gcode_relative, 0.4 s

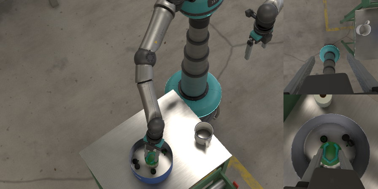R 392 -586 90, 10 -23 -97, -88 -47 2, 38. L 397 -54 438, 0 0 -100, 0 -100 0, 80. Camera 956 -901 1803, -43 24 -87, 58 81 -7

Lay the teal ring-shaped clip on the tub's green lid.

T1 G91 G1 X0.0 Y0.0 Z0.0 A0.0 B0.0 C0.0 S56.3
